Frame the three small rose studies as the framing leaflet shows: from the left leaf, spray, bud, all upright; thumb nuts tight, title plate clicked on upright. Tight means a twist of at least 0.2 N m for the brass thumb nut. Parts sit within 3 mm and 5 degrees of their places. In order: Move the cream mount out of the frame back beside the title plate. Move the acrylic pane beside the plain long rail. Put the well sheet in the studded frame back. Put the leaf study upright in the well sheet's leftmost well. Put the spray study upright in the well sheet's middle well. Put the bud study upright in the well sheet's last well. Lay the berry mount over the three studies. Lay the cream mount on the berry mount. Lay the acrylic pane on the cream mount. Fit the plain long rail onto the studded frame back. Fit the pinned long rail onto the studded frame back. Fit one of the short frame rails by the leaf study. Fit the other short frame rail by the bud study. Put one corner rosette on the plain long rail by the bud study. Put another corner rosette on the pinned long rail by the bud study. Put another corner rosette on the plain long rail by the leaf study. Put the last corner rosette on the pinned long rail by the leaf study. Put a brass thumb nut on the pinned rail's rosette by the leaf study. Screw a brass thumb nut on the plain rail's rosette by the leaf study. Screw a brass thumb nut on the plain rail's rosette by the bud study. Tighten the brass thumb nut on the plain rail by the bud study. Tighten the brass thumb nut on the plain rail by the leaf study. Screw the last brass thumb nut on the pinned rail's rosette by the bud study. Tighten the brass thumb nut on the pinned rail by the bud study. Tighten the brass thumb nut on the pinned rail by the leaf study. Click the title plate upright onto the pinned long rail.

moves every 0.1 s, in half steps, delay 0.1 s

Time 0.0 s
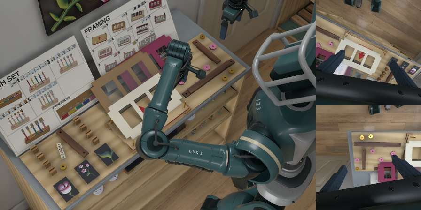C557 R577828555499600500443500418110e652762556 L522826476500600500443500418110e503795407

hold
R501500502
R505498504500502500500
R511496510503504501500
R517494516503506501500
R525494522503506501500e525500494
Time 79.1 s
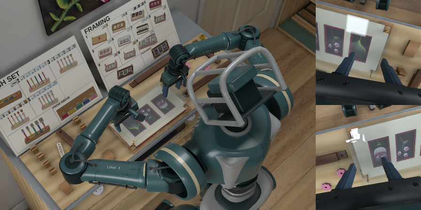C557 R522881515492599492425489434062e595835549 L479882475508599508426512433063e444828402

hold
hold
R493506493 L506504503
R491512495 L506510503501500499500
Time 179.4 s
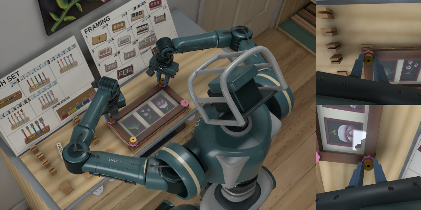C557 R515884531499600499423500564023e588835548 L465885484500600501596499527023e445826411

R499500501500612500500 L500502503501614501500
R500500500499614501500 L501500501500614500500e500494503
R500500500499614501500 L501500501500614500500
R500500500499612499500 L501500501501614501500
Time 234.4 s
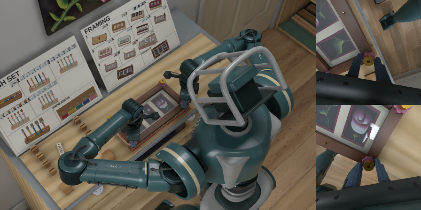C557 R537885506499600499494501600031e599838549 L487886460501600499526499403031e443821399

R499500501499388501500 L500500500499386501500
R500500500499388501500 L500500500500388500500
R500500500500388500500 L500500500500388500500
R500500500500388500500 L500500500499388501500e500500503
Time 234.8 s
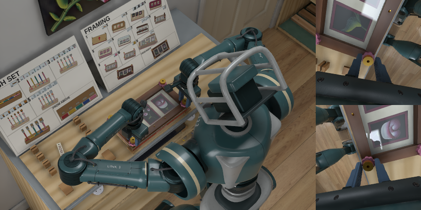C557 R537885506499600498422501563031e599837549 L487886460501600499589498454031e443821399

R500500500500388500500 L500500500499386501500
R500500500500388500500 L500500500500386500500
R500500500500386500500 L500502500500388500500e501500501
R500500500500386500500 L500500500499388501500
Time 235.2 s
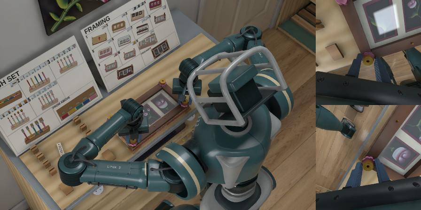C557 R537885506500600498401500485031e598835549 L487886460502600499593499536031e443821399

R500500500499388501500 L500498500499386501500
R500500500499388501500 L500500500499386501500
R500500500500388500500 L500500500499388501500
R500500500500388500500 L500500500500388500500e500500500
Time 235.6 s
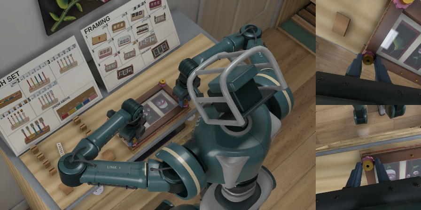C557 R537885506501600498445499417031e598834549 L487886460501600499536501593031e443823399

R500500500500388500500 L500500500500388500500
R500500500501388501500 L500500500499388501500
R500500500501394501500 L500502500499394501500
R500500500500434500500 L500500500500432500500e499498501
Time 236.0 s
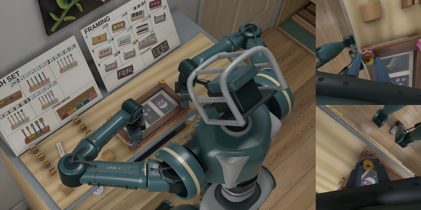C557 R537885506501600499524499403031e597832550 L487886460501600499456501590031e443823399

R500500500500476500500
L500500500500496500500
hold
hold
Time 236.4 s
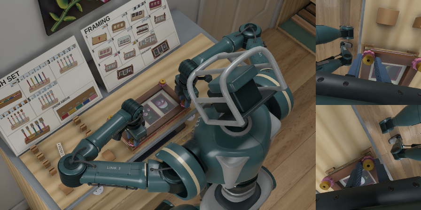C557 R537885506501600500543499410031e597832550 L487886460501600499438501579031e443823399

R500500500500500500481 L500500500500502500481
hold
L500500500500500500500
hold
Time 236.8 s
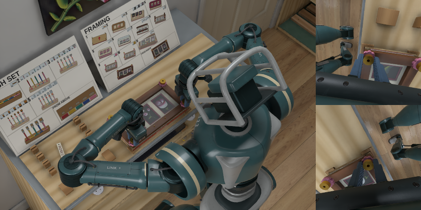C557 R537885506501600500543499410024e597832550 L487886460501600499439501579024e443823399

R500500500500508500500 L500500500500508500500
R500500500500546500500e501496501 L500500500500546500500
R500500500500588500500 L500500500500588500500
R500500500500608500500 L500500500500608500500
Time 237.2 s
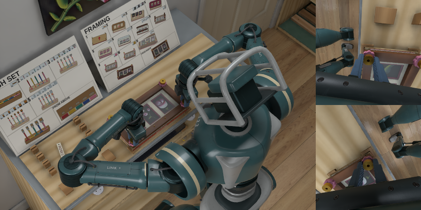C557 R537885506501600499521499402024e597832550 L487886460501600499458501591024e443823399

R500500500499612499500 L500500500501612499500e499496499
R499500499499612499500 L499500501501614499500
R499500499500612500500 L499500501501614499500
R499500499500614500500 L500500503501612499500
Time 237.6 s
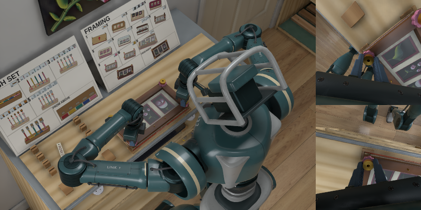C557 R537885506501600498442499418024e598834549 L487886460501600499539501592024e443822399

R500500497500614500500e503506500 L500500503501612499500e501492501
R500500497500612500500 L500500503501614499500
R500500497500612500500 L500500503501614499500
R497500497499612499500 L502500504503612497500
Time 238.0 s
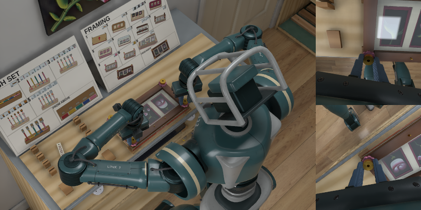C557 R537885506500600498401500488024e599836549 L487886459500600498595500533024e443821399

R497500497499612499500 L502500504503612497500e500496497
R497500497500612500500 L502500504503614497500
R497500497500612500500e500504500 L503500503503614497500
R497500497500612500500 L503500503501614496500
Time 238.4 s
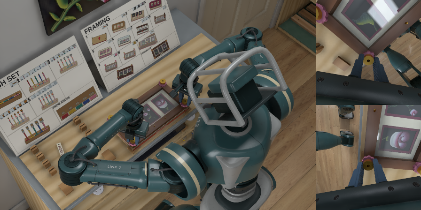C557 R537885506500600498425501566024e599837549 L487886459500600499588500452024e443821399

R497500497499614501500 L503500503500614497500
R496500499499614501500 L503500503500614497500e500492503
R496500499500612500500 L503500503500614497500
R496500499500612500500 L504500501500614497500
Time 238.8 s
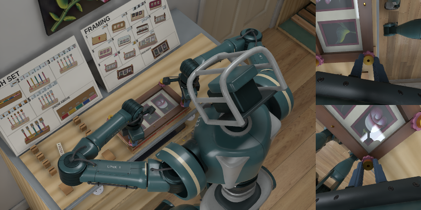C557 R537885506499600499498501600024e599839548 L487886460500600499523499403024e443820399

R496500499500612500500 L504500501500612497500
R496500499500612500500 L504500501500612497500
R496500499501612501500e493508499 L504500501500614497500
R497500500501614501500 L504500501500614497500e502492504
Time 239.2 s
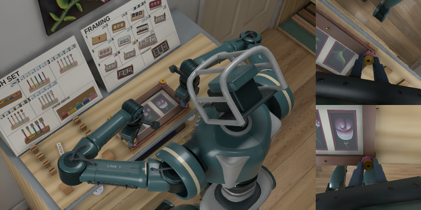C557 R537885506499600499573501569024e598842548 L487886460500600500443500418024e443820399

R497500500500614500500 L503500500500614497500
R497500500500612500500 L503500500500614497500
R497500500500612500500 L503500500500614497500
R497500500500614500500 L503500500501614499500
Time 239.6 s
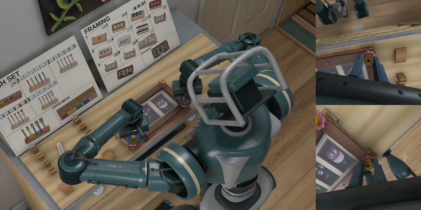C557 R537885506500600500600500493024e598844547 L487886460501600499401500488024e444819399

R497500500500606500500 L503500500501606499500e501496501
R499498499500566500500e496502499 L501500499501566499500
R499498499500524500500 L501500499499524499500
hold
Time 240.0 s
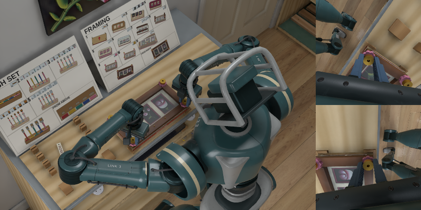C557 R537885506500600500578500437024e598846547 L487886460501600500411501546024e444819399

hold
R499498499500500500510 L500500500501500499510
R499498499500500500507 L500500500501500499507
L500500500
